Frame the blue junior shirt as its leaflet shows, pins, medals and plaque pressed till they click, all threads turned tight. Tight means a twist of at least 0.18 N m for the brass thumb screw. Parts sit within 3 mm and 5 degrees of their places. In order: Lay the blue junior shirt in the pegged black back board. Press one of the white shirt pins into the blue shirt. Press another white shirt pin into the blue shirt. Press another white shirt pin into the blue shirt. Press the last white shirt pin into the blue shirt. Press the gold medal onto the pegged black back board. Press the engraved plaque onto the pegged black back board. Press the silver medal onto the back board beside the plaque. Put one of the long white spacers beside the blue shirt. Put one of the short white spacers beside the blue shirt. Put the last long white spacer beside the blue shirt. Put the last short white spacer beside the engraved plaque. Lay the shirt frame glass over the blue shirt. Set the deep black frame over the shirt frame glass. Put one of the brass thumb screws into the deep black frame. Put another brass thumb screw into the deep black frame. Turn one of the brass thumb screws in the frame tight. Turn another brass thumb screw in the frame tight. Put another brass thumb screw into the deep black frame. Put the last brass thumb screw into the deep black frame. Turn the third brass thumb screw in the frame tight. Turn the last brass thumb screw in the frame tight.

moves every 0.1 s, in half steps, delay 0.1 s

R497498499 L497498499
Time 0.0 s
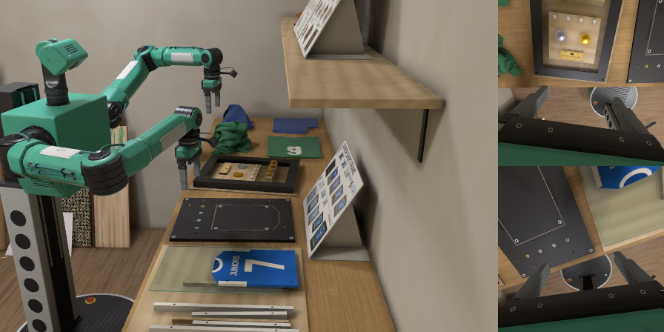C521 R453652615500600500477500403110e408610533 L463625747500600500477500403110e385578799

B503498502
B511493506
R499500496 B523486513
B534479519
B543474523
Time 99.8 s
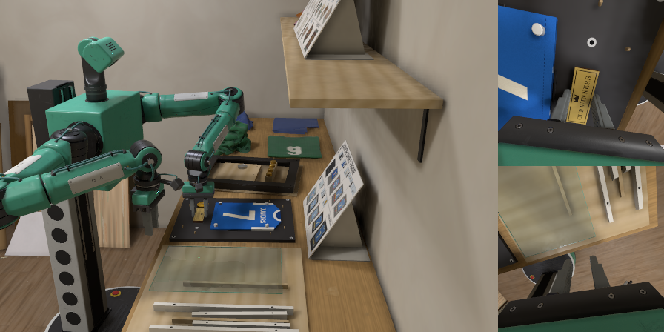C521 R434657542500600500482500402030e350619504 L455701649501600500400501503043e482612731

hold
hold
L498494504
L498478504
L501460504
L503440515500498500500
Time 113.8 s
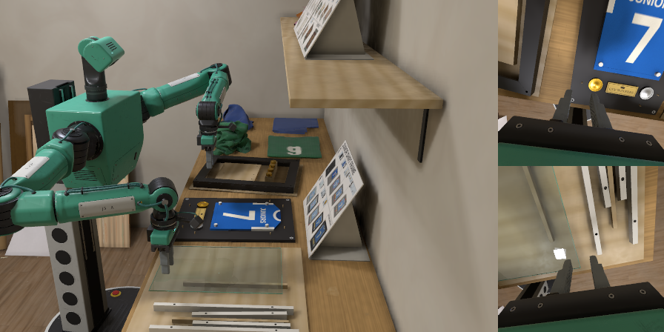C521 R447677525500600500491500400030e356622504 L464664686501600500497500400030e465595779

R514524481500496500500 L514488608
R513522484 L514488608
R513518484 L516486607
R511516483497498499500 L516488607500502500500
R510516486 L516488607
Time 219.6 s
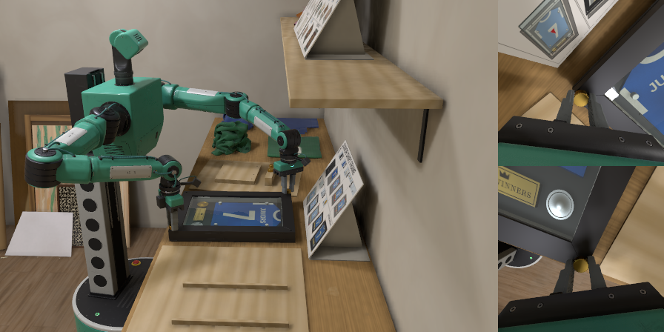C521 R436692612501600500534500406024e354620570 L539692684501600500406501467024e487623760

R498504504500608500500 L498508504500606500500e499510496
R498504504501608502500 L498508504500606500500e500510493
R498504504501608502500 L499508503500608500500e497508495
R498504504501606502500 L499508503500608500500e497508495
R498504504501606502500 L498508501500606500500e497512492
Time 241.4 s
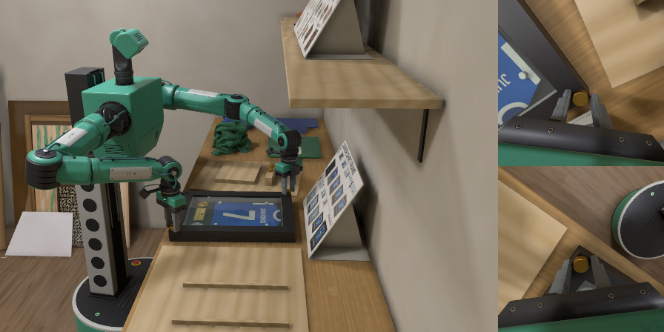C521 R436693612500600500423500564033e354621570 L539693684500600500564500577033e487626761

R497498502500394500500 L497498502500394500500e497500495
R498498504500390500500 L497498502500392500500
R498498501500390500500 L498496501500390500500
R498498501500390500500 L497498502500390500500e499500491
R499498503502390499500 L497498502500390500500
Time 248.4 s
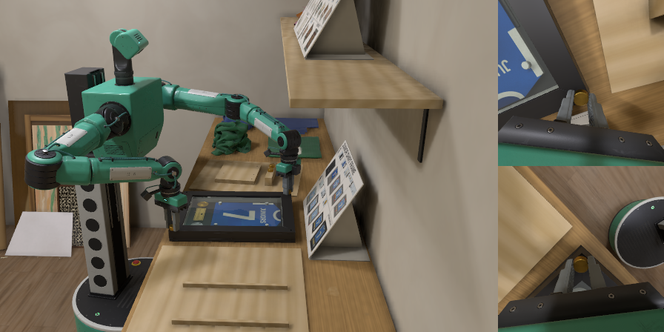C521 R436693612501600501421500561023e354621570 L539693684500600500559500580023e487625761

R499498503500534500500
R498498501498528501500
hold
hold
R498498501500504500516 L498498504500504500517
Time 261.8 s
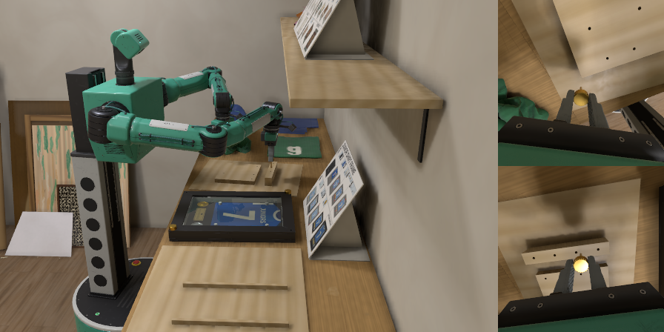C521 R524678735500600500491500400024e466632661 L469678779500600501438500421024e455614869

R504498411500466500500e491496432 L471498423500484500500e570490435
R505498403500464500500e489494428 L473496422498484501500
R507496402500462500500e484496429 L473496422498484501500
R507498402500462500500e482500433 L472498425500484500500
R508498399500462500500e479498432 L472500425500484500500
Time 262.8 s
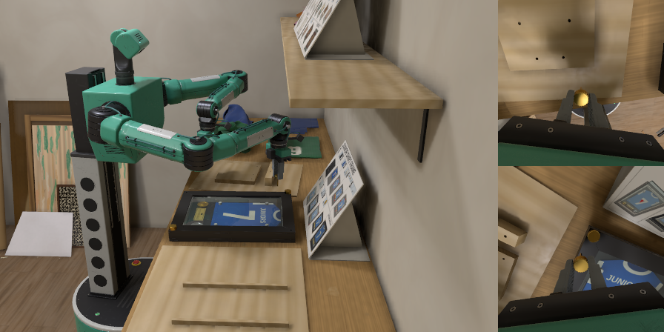C521 R529678683500600501558501418024e456631624 L455678737500600501464501407024e487611823

R507498402499462498500 L472498425498484501500
R507498402500460500500e478490459 L474498424498486501500
R507496402500460500500e477488462 L472498425500486500500
R507496402500462500500e478492467 L472498425500484500500
R507498402499462498500e480494470 L473500427499484498500
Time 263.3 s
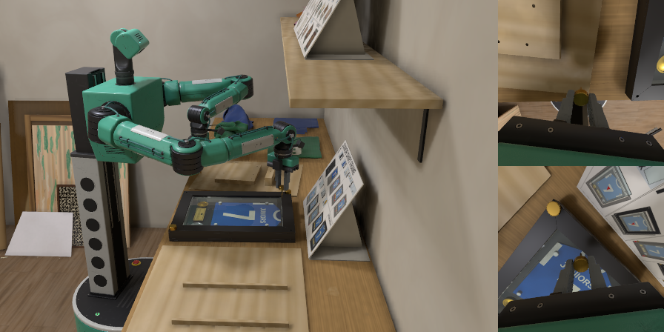C521 R532678655500600501583501444024e449628612 L448678716500600501479501402024e492612797

R507498402499462498500 L473500427499484498500
R505496403499462498500 L473498427498484501500
R506496405500462500500 L474498431498486501500e492498426
R508498406498462501500e492492488 L478498438500488500500e494498432
R507496409497464499500 L481500446499490498500e491502443
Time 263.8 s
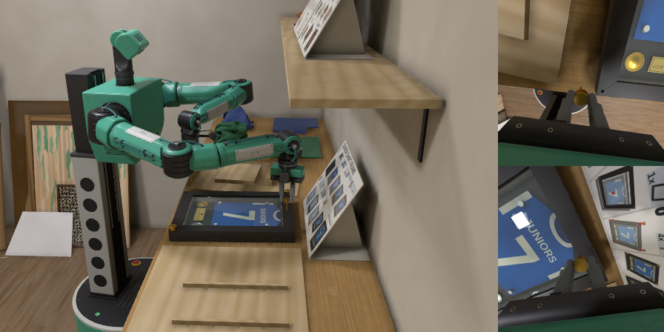C521 R534679628500600501597501477024e443627605 L442678697500600501492501400024e490612775

R507494416499468498500 L482504454499492498500
R504504433500476500500 L485510467
R504508445499484498500 L490510473498498501500
R502510463499490498500 L492510484498498501500
R500506478 L494506492
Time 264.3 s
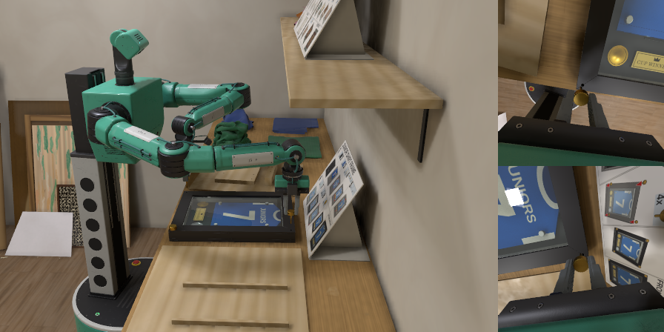C521 R536680610500600500600500497024e442627603 L438681687500600500497500400024e488614765

R499502491
hold
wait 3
R498496504
R499494506 L499498506
R500494507
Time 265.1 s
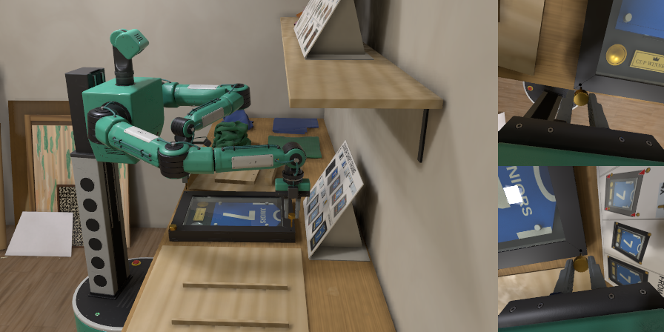C521 R536681609500600500600500498024e442627603 L438681687500600500497500400024e488614764

R499496506
hold
hold
R496506501 L501506502
R496512501 L501512502
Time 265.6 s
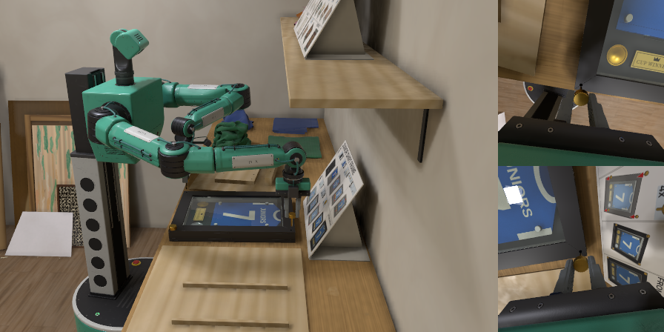C521 R536681610500600500600500498024e442627603 L438681687500600500497500400024e488614765

R497514502 L501512502
R497512502 L498510501
R497510502 L498510501502498499500
R497508502 L499510503
R497508502 L499508503
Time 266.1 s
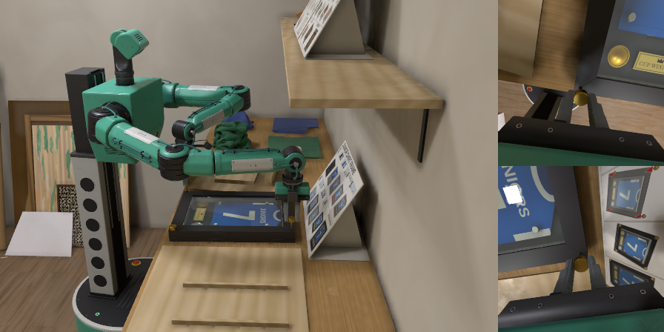C521 R536685609500600500600500498024e442629603 L439685687500600501497501400024e488616764

R499506503 L499508503
R499502503
hold
hold
R497496502
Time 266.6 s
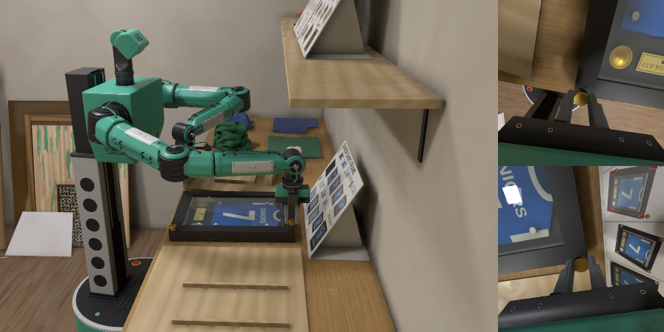C521 R536687609500600500600500498024e442630604 L439686687500600501498501400024e488618764

R497498502
R497506502 L499506503
R498514504 L499516503
R499518503 L499520503
R498518501 L498518501
R497514502 L498516501
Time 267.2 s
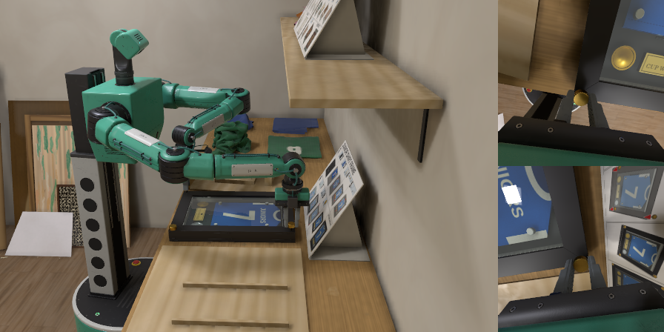C521 R536690609500600500600500497024e442631604 L439690687500600501498501400024e488619764

R498510504 L499512503
R498506504 L499508503
R498510504498506501500e509502511 L499506503499508498500
R499510503498538501500e507500510 L499504503500544500500
R498510501501572502500e507506510 L499504503500584500500
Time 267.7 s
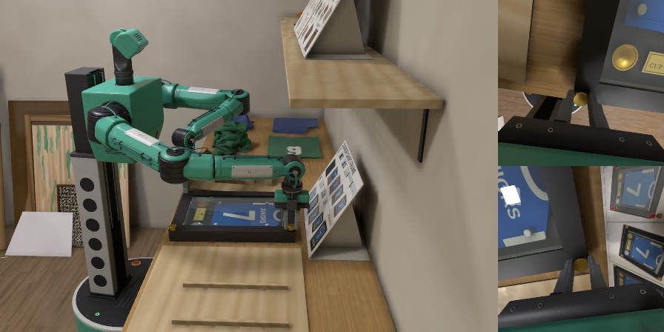C521 R536692609500600499600500492024e442632604 L439692687501600501491501400024e488621764

R498510501502586499500e506510506 L499504503500602500500
R498510504500590500500e503508505 L499504503500606500500
R498510504500592500500e503506505 L499504503500606500500
R498510504501592502500 L499504503501606502500
R498510504503590501500 L499504503501606502500
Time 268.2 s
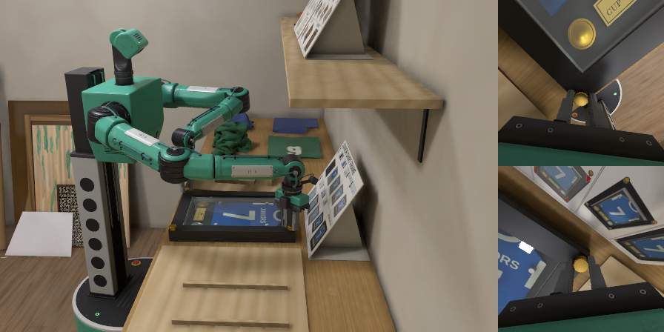C521 R536692609500600499563499422024e442632604 L439692687501600501414501448024e488618763

R498510504500590500500 L499504503498608501500e498494501
R498510504500590500500 L499504503498608501500
R497510502501590502500 L499504503501606502500
R498504504500592500500 L499504503500606500500e500498500
R498504504502592499500 L499504503500606500500
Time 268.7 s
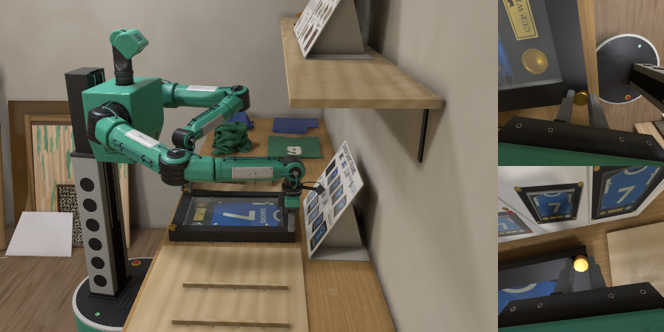C521 R536692609500600499485499401023e442634605 L439692687501600500410500543024e487616763

R497504502502590499500e502504503 L499504503500606500500
R497504502500590500500 L499504503500606500500
R497504502500590500500 L499504503500608500500e500494500
R497504502500590500500 L499504503500608500500
R497504502500592500500 L499504503500606500500
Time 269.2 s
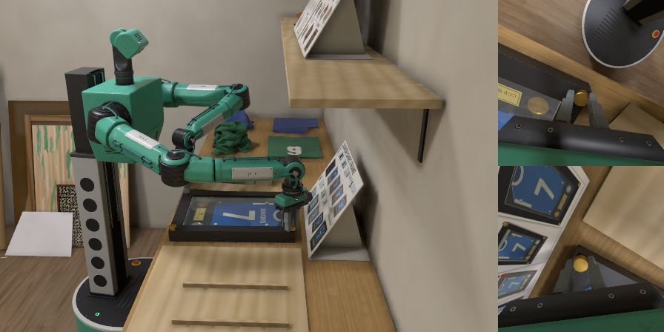C521 R536692610501600499412500453023e442635605 L439692687501600500496500600024e487614762

R497504502500592500500e504506507 L499504503500606500500
R497504502500592500500 L499504503500606500500
R496504501500590500500 L499504503500606500500e500496500
R494504502502590499500 L499504503500608500500
R494504502502592499500e504506502 L499504503500608500500
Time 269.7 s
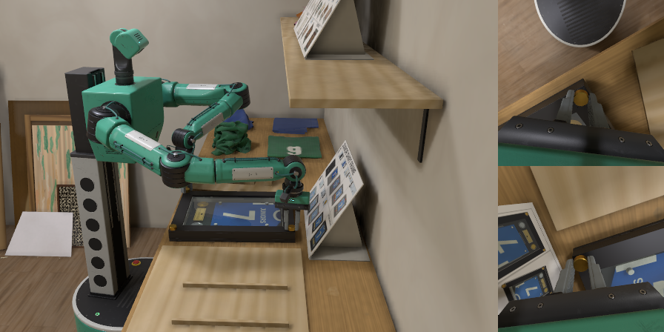C521 R537692610500600500403500526023e443636606 L439692687501600500575499566024e487613762

R494504502500592500500 L499504503500606500500
R494504502498592501500 L499504503500606500500
R494504502500590500500 L499504503500606500500e499498498
R494504502500584500500 L499504503501600502500
R492504503499554503500 L499504503501564502500
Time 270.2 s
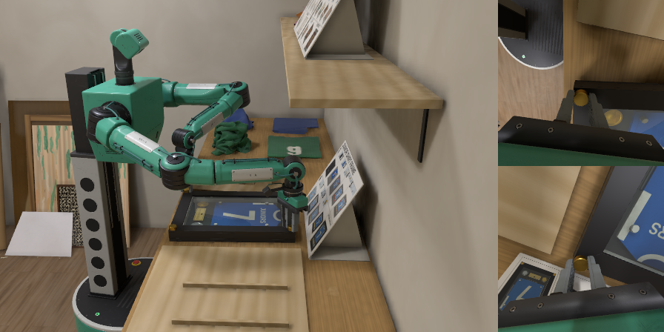C521 R537692609501600500455500589023e442637606 L439692687501600500597499475024e487612762

R492504503499520503500
L499504503500504500500
hold
hold
R494502502499502503510 L499502503500500500510
R494500502499494503500 L499500503500494500509
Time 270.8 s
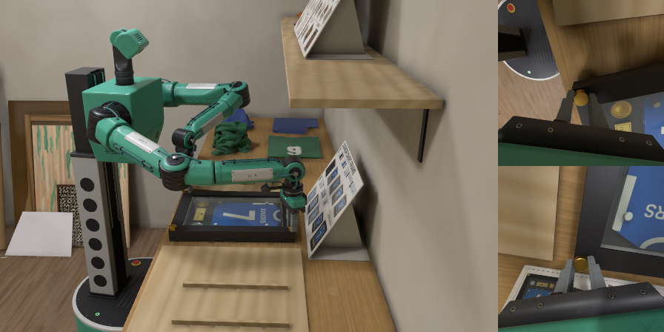C521 R537692609501600500470500595023e442638606 L439692687501600500590500457024e487612761

R497500502498454501500e506492506 L498498501500456500500
R498496501500414500500 L497498502500416500500
R498496501500394500500 L497498502500398500500e500502500
R497498502500390500500 L499498503500394500500
R497496502500390500500 L498498501500394500500
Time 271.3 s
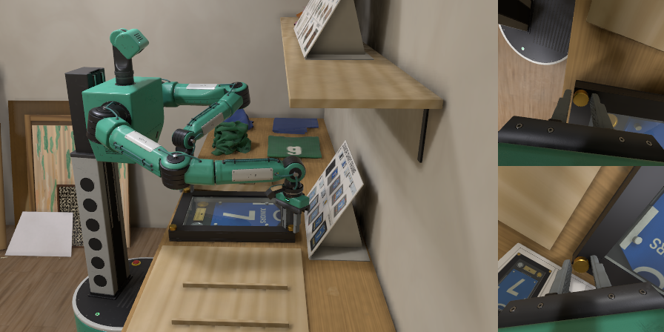C521 R536693609500600500425500567033e442637606 L439693687500600501600500507033e487612762

R498498501500390500500e506492506 L497500502500394500500e499504503
R499496503500390500500 L499500503502394499500
R497496502500390500500 L499498503502394499500
R497498502500392500500 L497498502500394500500
R497498502500392500500e506494506 L497500502500394500500e501504502
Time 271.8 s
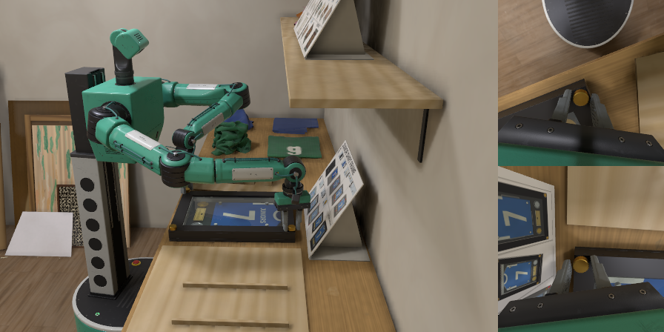C521 R536693609500600500405500470033e442635605 L439693687500600501548499588033e487613762

R498498504500390500500 L498500501502394499500
R499496503500390500500 L499498503502394499500
R499498503500390500500 L499498503499394498500
R499496503499390498500e505494504 L499498503499394498500
R497496502499390498500 L498498501500394500500e499502498
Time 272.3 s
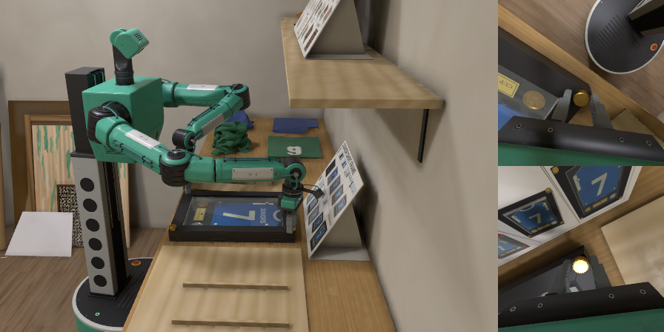C521 R536693609500600500476500403033e443634605 L439693687500600501452500588033e487615762

R496496501500390500500 L498498501500394500500
R497498502498392501500 L498500501500394500500
R498500504498392501500 L498500504500394500500
R498498504500390500500 L499498503500392500500e501510502
R498498501500390500500 L498498501500392500500
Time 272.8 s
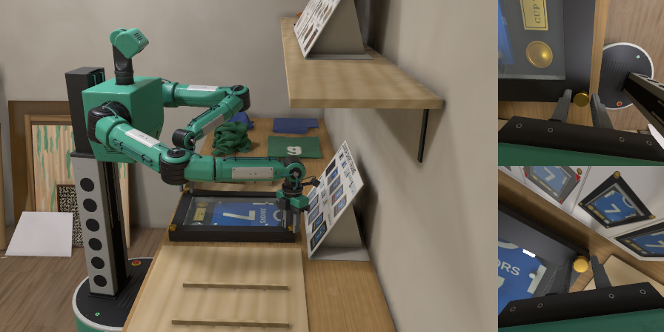C521 R536693609500600500571500429033e442633605 L439693687500600500400500508033e487616763

R498498501500390500500 L498500501500394500500e500508500
R498500504500390500500 L497500502500394500500
R497496502500390500500e504494502 L499498503500394500500
R497494502499390498500 L499498503500394500500e501504502
R498494501499390498500 L499498503500394500500
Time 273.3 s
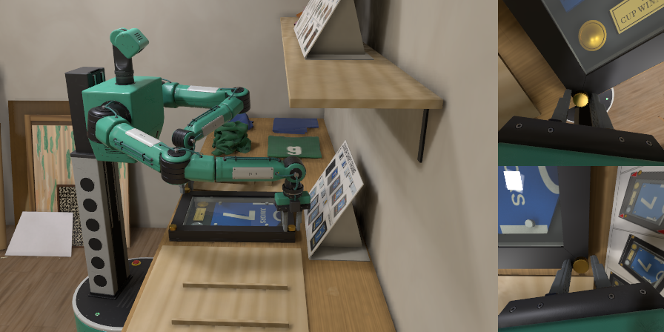C521 R536693609500600500597500525033e443632605 L439693687500600500440501420033e488619763

R499496503500392500500 L498498501500394500500
R498500504500390500500 L498500501500394500500
R498498504500398500467e506494506 L499498503500400500467
R498496501500436500500 L498498504500438500500
R498496501500486500500 L498498504500486500500
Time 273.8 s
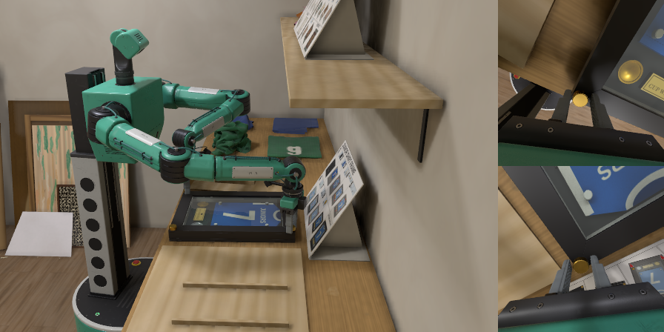C521 R536693609500600500525500597025e443631604 L439693687500600501538500408024e488621764

R498496501500542500500 L498498501500542500500e500494500
R498496501500586500500 L498498501500584500500
R498496501500606500500 L498498501500602500500
R498496501500612500500 L498498501500606500500e501488497
R498496501499612498500 L497498502500608500500
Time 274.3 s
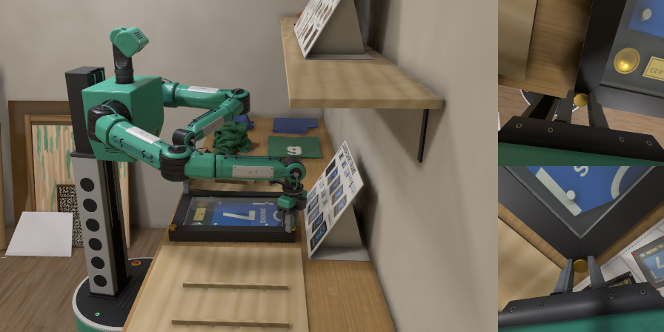C521 R536693609500600500575500566024e443631605 L439693687500600501481501402023e488619763

R498496501500610500500 L497498502498608501500
R498496501500610500500e506500508 L498498504498606501500e501492502
R498496501499610498500 L498498504500606500500
R498496501500612500500 L498498504500606500500
R496496501500612500500 L499498503498606501500
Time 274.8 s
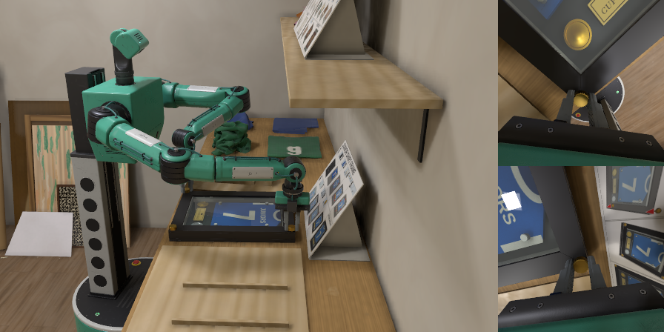C521 R536693609500600500595500469024e443633605 L439693687501600501407501463023e487617762

R497496502500610500500e506500506 L499498503500608500500e501492502
R497496502500610500500 L499498503500606500500
R497496502498610501500 L499498503500606500500
R497496502500610500500 L499498503500606500500e500492500
R497496502500610500500 L499498503500606500500
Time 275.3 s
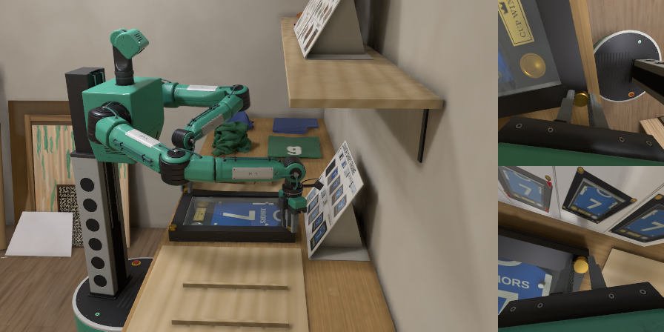C521 R537693609500600500522500402024e442634605 L438693687501600500419500558023e487615762

R497496502500610500500 L499498503500606500500
R497496502500610500500e507504507 L501498502501608502500
R497496502500610500500 L501498502501608502500
R497496502500612500500 L501498502500606500500e500492500
R497496502500610500500 L501498502500606500500
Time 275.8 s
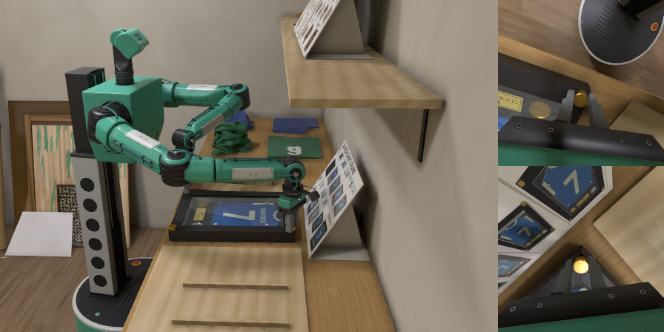C521 R537693609500600500435500424024e442635605 L438693687500600501495499600023e487614762

R497496502500610500500 L501498502498606501500
R497496502500610500500e507506507 L501498502498606501500
R497496502500610500500 L501498502498606501500
R497496502500610500500 L500498500498606501500e499494498
R497496502500610500500 L500498500498606501500
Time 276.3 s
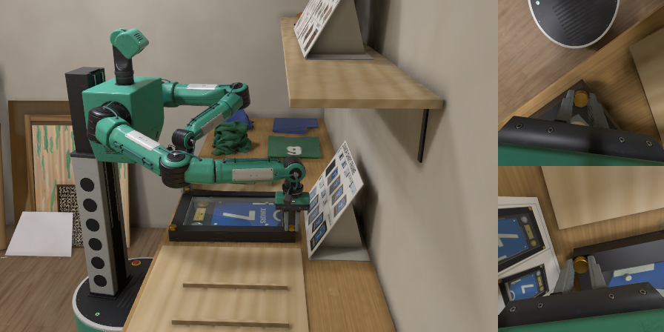C521 R536693609500600500404500527024e442636606 L439693687500600501587499550023e487612761

R497496502500612500500 L500498500498606501500
R498494504500612500500e507506507 L500498500498608501500
R498494504500602500500 L500498500498600501500
R499494503500564500500 L500498500498562501500
hold
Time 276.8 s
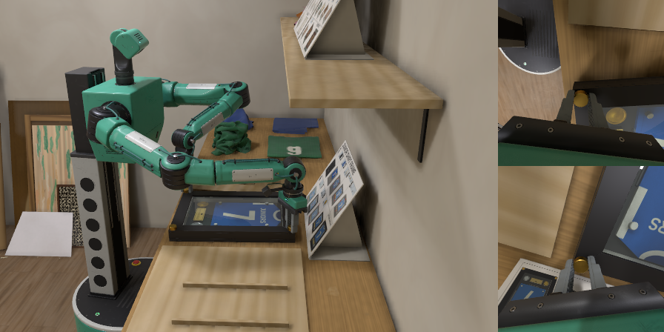C521 R536693609500600500463500593024e442637606 L439693687501600501594499465023e487612761

hold
L498498501499500503500
hold
hold
R498496501500500500510 L498498501498500501510
R498496501500494500500 L498498501498492501500e501496504
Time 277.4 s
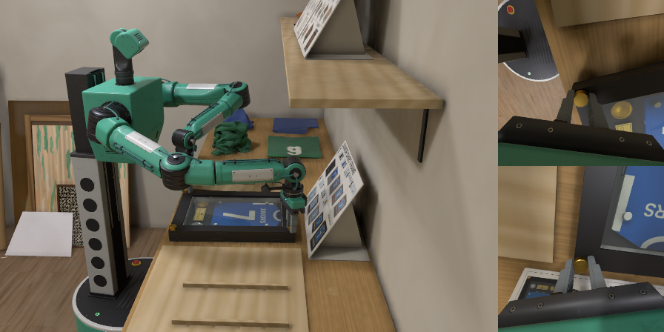C521 R536693609500600500472500596024e442638606 L439693687501600501590500456023e487612761

R497498502500454500500e502494503 L498498501501454502500
R497498502500412500500 L498498501501416502500
R497496502500394500500 L498498501500398500500
R497500502500390500500 L498500504499394498500
R498496501500390500500e506494506 L498498504500392500500
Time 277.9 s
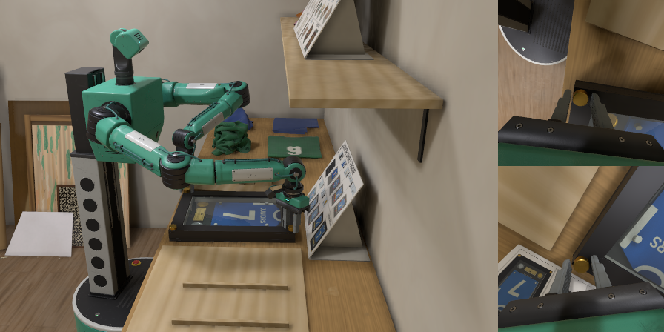C521 R536693609500600500427500568034e442637606 L439693687500600501600500506033e487612762

R498496501500390500500 L497498502500392500500
R498496504500390500500 L498498501502394499500
R497498502500390500500e505494504 L499500503502394499500
R497498502500390500500 L499500503500394500500e501502504
R498496501500390500500e507496507 L498498501500394500500
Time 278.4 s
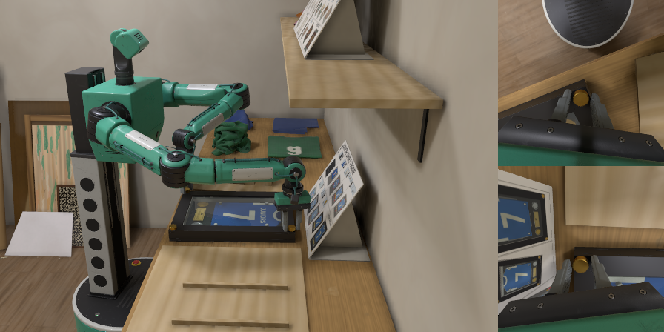C521 R536693609500600500407500463034e442635605 L439693687500600501539499592033e487614762

R498496504500388500500 L498496501502394499500e501504502
R498496504500388500500e507488507 L499498503502392499500
R497500502500390500500 L498502504500392500500
R499496503500392500500 L498498501499394498500
R497500502500390500500 L497500502502394499500
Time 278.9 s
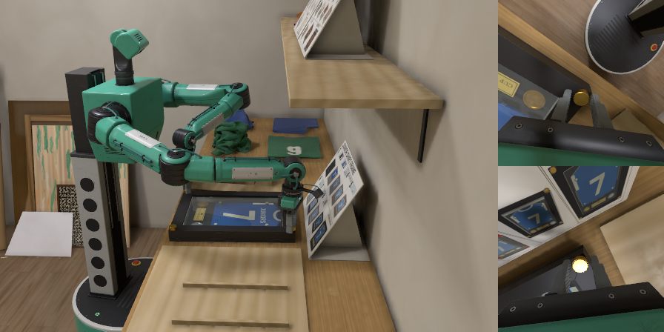C521 R536693609500600500475500403034e442633605 L439693687500600500452500588033e487614762

R499496503500390500500 L498496501500394500500
R498496501500390500500e504492507 L498498501500394500500
R498498504500390500500 L499498503500394500500
R497496502499390498500 L499498503500394500500
R497496502499390498500 L498498504500394500500e501508502
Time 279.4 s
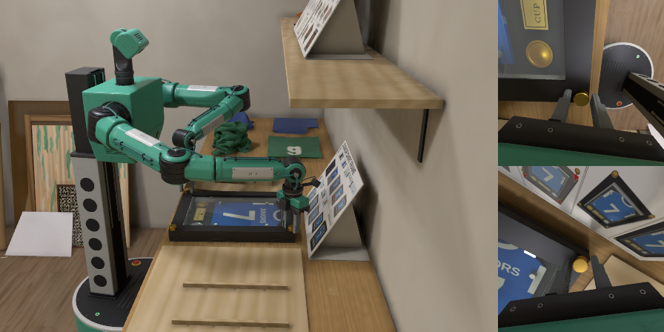C521 R536693609500600500570500429034e442633605 L439693687500600500400500508033e487616763

R498496501500390500500 L497498502502394499500
R499498503500390500500 L498500501502392499500e502508499
R498500504500390500500 L499500503500392500500
R497496502499390498500e506494501 L499498503500394500500
R498496501499390498500e502492503 L498498501500394500500e502506503
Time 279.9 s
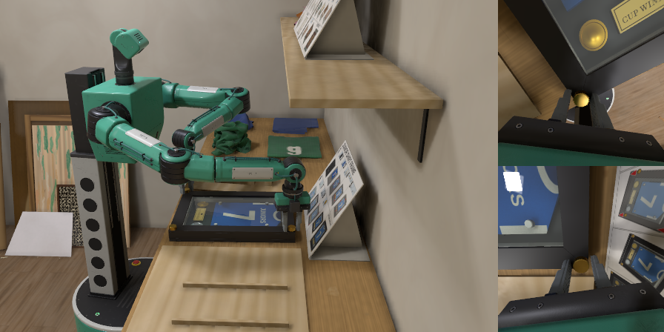C521 R536693609500600500594500534034e442632604 L439693687500600501448501414033e488619763

R498496501500390500500 L498498501499394498500
R497498502500390500500 L498498501499394498500
R498498504500396500466 L499498503500400500467
R499496503499436498500 L499498503500438500500
R498496501499486498500e505494504 L498500504500486500500
